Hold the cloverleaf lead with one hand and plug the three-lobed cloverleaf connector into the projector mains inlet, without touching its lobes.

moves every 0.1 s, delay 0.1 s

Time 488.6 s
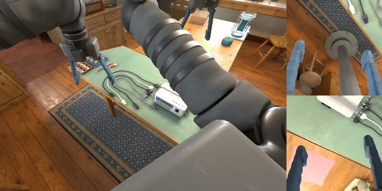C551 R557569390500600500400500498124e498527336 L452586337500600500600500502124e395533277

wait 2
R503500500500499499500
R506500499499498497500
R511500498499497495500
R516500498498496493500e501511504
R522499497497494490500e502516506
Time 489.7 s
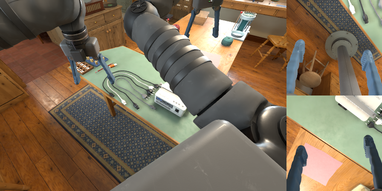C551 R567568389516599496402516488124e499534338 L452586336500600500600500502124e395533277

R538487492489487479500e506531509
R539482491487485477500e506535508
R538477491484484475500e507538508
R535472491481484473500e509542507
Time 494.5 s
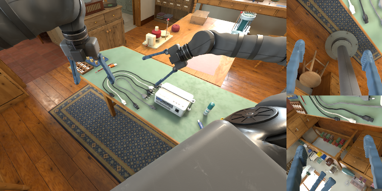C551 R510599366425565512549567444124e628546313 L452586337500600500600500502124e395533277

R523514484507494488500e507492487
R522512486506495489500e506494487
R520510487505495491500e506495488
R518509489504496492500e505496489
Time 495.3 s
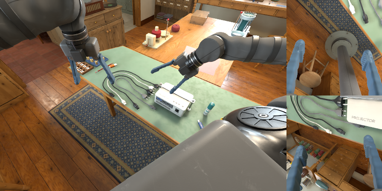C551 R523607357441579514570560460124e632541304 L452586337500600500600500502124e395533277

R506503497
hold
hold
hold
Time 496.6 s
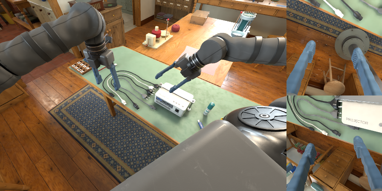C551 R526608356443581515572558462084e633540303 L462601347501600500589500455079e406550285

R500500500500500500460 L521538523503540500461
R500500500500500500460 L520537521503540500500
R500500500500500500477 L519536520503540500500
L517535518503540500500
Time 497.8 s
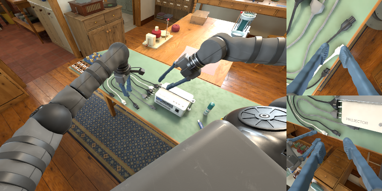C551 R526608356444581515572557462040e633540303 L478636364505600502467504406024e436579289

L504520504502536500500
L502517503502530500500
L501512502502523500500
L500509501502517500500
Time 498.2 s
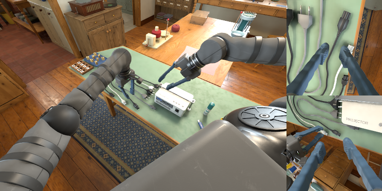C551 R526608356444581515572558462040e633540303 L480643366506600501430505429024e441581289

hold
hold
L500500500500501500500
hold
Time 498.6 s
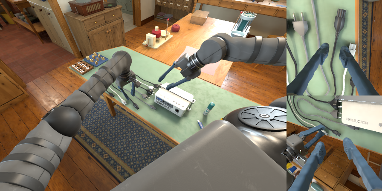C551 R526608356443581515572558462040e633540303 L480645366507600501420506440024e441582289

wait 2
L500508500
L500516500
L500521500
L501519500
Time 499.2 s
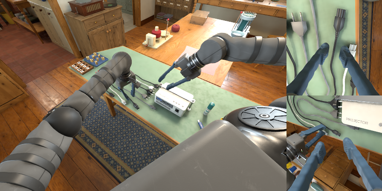C551 R526608356443581515572558462040e633540303 L480648366507600501420506440024e442583289

L501515500500500499500e501500500
L500511500e499498501
L499506500
L500503500
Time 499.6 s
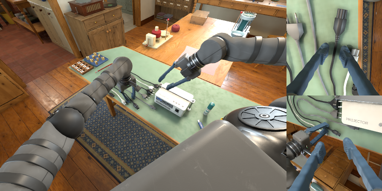C551 R526608356444581515572558462040e633540303 L480653366507600501420506440024e443583289

hold
L500500500500500500476
L500500500
hold
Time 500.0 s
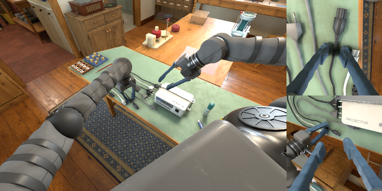C551 R526608356443581515572558462040e633540303 L480654366507600501420506440024e443583289

hold
hold
hold
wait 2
L503487503503500501500
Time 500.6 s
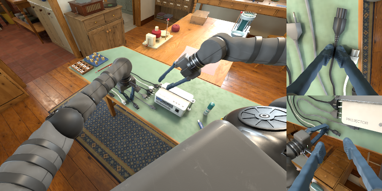C551 R526608356443581515572558462040e633540303 L480654366507600501420506440004e443583289

L505472506507500501500
L508454511511500501500
L510444515513500500500
L515439520515501499500
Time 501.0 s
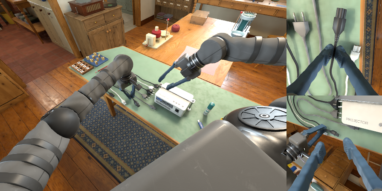C551 R526608356443581515572558462040e633540303 L481646368506600508420510441004e439583289

L518438522516501499500
L520438523516502498500
L520437522514502498500
L518436516511501498500
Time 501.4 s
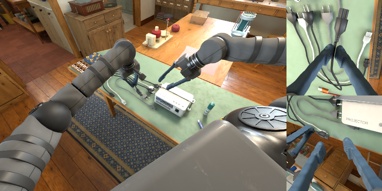C551 R526608356443581515572558462040e633540303 L487625375507596526420521444004e435576290

L514436509508498499500
L507441495503492500500e499466506
L500450482499486502500
L494463473495481503500
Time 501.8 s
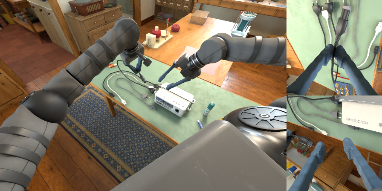C551 R526608356443581515572558462040e633540303 L492604378508593536421528445004e436566293

L491475470493478504500
L489486470492477504500
L490492471491477504500
L491497472491478504500
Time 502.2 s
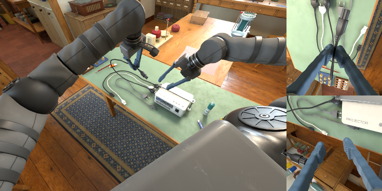C551 R526608356443581515572558462040e633540303 L490593369497595531436522427004e434556294

L492501473491478503500
L494504474491477503500
L494505475491477502500
L496505476491477502500
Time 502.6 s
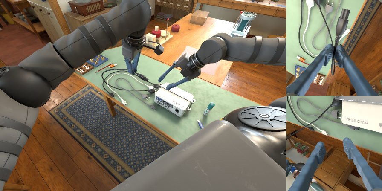C551 R526608356443581515572558462040e633540303 L487593360487597520457512411004e434548294

L497505476491478501500
L498505476491478500500
L499506476490478499500
L500506477490478499500
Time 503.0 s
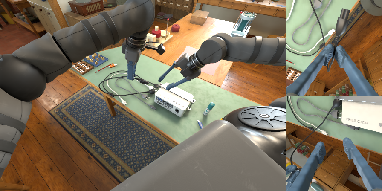C551 R526608356443581515572558462040e633540303 L486594351482598506482502402004e435542293

L501507478490479498500
L502509479490479498500
L503510480489479497500
L504512482489479497500
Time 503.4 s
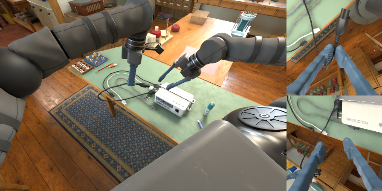C551 R526608356443581515572558462040e633540303 L486597343484598490508491401004e436538293

L505513484489479496500
L506515485489480495500
L506516487489480494500
L506518488489480494500
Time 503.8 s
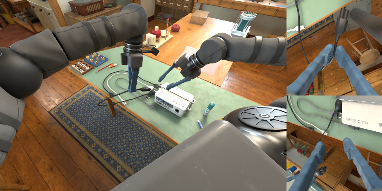C551 R526608356443581515572558462040e633540303 L488601338493596474531478408004e436539293

L508519490489480493500
L509520491490480493500e489529500
L510520493490480492500e487533500
L510521495490480492500e487533498
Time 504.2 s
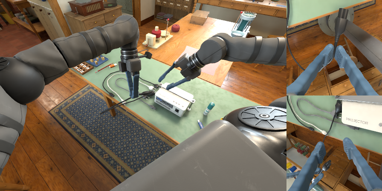C551 R526608356443581515572558462040e633540303 L491608334508592462549463421004e433546293

L511522497490480491500e488534497
L513523498491480491500e489538496
R499501499 L514524500491480491500e489538495
R496507496 L515524502492480490500
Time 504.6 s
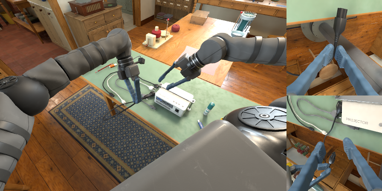C551 R526608356443581515572558462040e633540303 L495615332527586456562449440004e429558293

R491515491 L517524504492480490500
R486524486 L519524507493480489500
R483529482 L519524508493480489500
R483529482 L517521508494483490500
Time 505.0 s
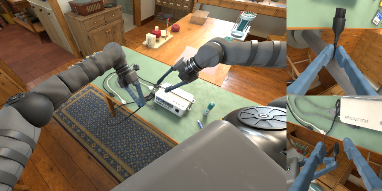C551 R523612353443581515572558462040e632542305 L500624334547577457567437461004e426569290

R485525485 L514517507495485492500
R489519489 L511513505497489494500
R492514491 L508510504498492495500
R495508494 L505506502499495497500
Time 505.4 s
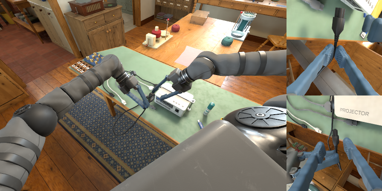C551 R518621348443581515572558462040e630546309 L505630336562569462566428477004e425578288

hold
hold
hold
hold
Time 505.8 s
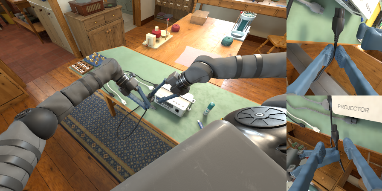C551 R517623347443581515572558462040e629547310 L507632337565567464565426481004e424581287

R496508502498500500500
R491516503495500500500
R486524503494500499500
R484526502494500499500
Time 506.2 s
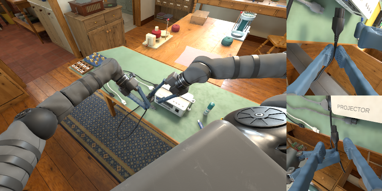C551 R516625347443581513572557461040e628549312 L507632337565567464565426481004e424581287

R485524501
R488520502498500500500
R491514502499500500500
R493510502
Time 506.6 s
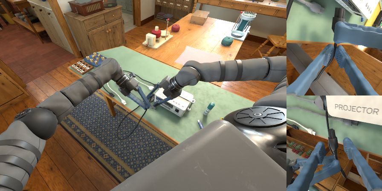C551 R511634348444582509573554458040e624557319 L507632336565567464565426481004e424581287

R496506501
hold
hold
R500500500500500500460
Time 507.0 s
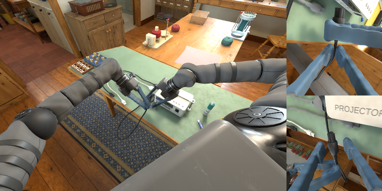C551 R509636348444582508573554458040e622559320 L507632337565567464565426481004e424581287

hold
hold
hold
hold
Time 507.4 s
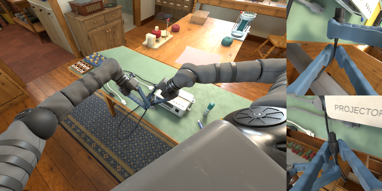C551 R509636348444582508573554458010e622559320 L507632336565567464565426481004e424581287

hold
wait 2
R505502496499501496500 L505501497500501499500
R511504492497502492500 L510503492501501498500
R518507486495502486500 L516506487502502497500
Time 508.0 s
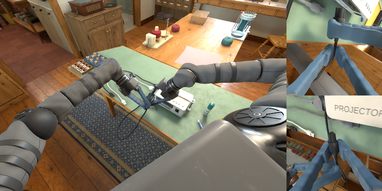C551 R509636348445583508573553457010e622559320 L507632336565566464564426481004e424581287

R523509482493502483500 L520508484503502497500
R526510480492503480500 L522510482503503496500
R528510480492503480500 L523510481503502496500
R527510480492503479500 L523511482503502495500
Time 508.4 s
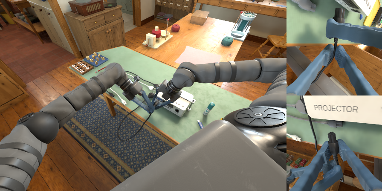C551 R516639343460592503580536452010e621560322 L513634331567565464561425477004e424585285

R527511480492503479500 L523511482503502495500
R527511481492503479500 L523511483503502494500
R526510482492503479500e483511516 L522511484503501494500
R525510483492503479500 L521511485504501494500
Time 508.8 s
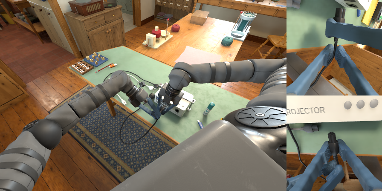C551 R526643336483598496584512447010e618563325 L521638325569563465556422472004e424591283

R524509485492503479500 L520511487504501494500
R522508486492503479500 L519510488504501494500
R520507489492503480500 L518509490504500494500
R516505492493502482500 L514507493504500495500
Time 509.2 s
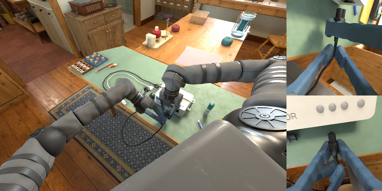C551 R534646331506599487582487444010e612567330 L528642320573559466550420468004e426598279

R513504494495502486500 L511506496503499495500
R510503496497501491500 L509504498
R508502498 L507503498
L505501499
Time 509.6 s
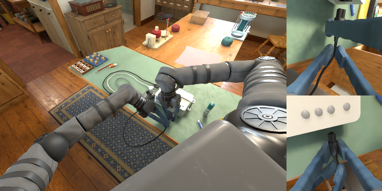C551 R539647328523595480577470443010e606570334 L532644318577556469546418465004e427602277

L503501499500500500500
L501500500
hold
hold
hold
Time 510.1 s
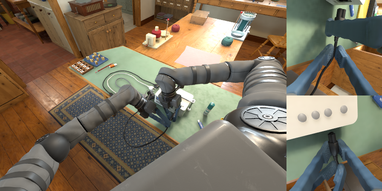C551 R540647328524595480576469443010e606570334 L534645318577556469545418465004e428602277

hold
R502501502500500499500 L503501502
R505501505500501499500 L505501505500501499500
R506501507 L506501507
R505500507 L506500507500500499500
R504500506 L504500506
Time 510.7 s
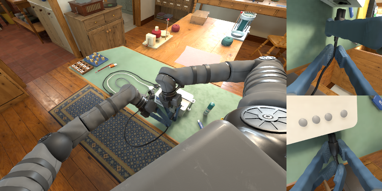C551 R542648329525595480576468443010e607570334 L535645320577555468545418465004e430602277

R503500505 L504500505
R503500504 L504500504
R502500503 L503500503
R502500502
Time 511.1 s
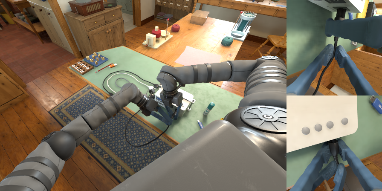C551 R543648331525595479576468443010e608569333 L536645322577555468544417465004e432602278

hold
hold
hold
R502500503 L503500503
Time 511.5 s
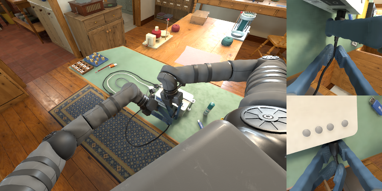C551 R543648332525595480576468443010e608569333 L536645322577555468545417465004e433601278

R504500505 L505500506
R506500507 L507500508
R506500508 L507500509
R506500507 L507500508
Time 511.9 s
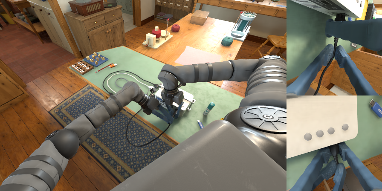C551 R544648333525595479576468443010e609568333 L538645324577555468544417465004e435601279

R506501508 L506500508
R506501508 L506500508
R505501507 L506500508
hold
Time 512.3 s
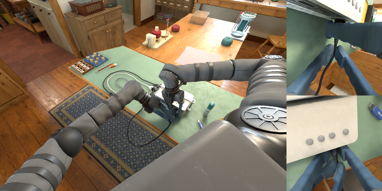C551 R545648335525595479576468443010e609568333 L539645326577555468544417465004e439600281

L505499506
hold
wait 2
R503501504 L502500502
R501501502 L500500499
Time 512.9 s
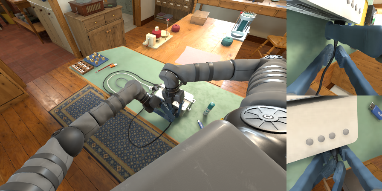C551 R545648335525595479576468443010e610568333 L540645326577555467544418465004e440599281

R500501500 L499500498
R499501498 L499500498
L499500498
L500500499
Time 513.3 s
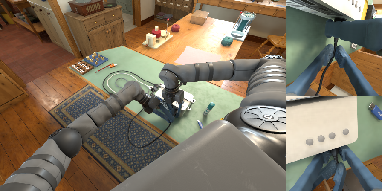C551 R545648334525595479576468443009e609568333 L539645325577555468545418465004e437600280

hold
hold
R500500500
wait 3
R500500500500500500528 L500500500500500500522
hold
hold
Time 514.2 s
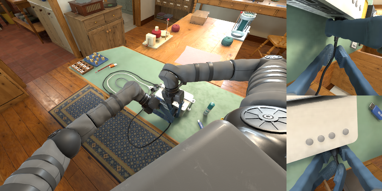C551 R545648334525595479576468443009e609568332 L538645325577555468545417465004e437600280

hold
hold
hold
R499498500 L498499501
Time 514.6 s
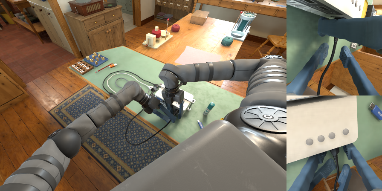C551 R545648334525595479576468443038e609568332 L538645325577555468544417465026e437600280

R497492500 L493495503
R494483501 L486488505
R491473502 L477480507
R489466502 L472472507
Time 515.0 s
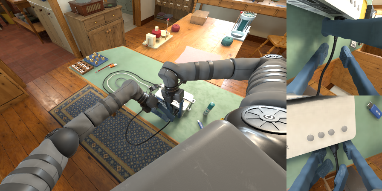C551 R544644334525595480576468443038e609567333 L535642326577555468545417465026e435600280

R489463500 L469466506
R489463497 L469462503
R489464494 L470458500
R489467492 L472456498
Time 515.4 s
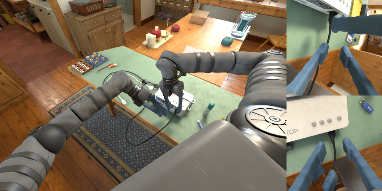C551 R540632334524595480576468443038e607564335 L525631327577555469545418465026e426595281

R490472491 L476459496
R492478492 L481466495
R495487495499500499500 L489479496
hold
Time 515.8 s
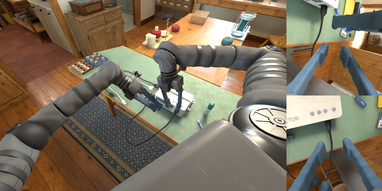C551 R537622331525595480576468443038e604562337 L517617326577555469545418465026e416589281

hold
hold
hold
hold
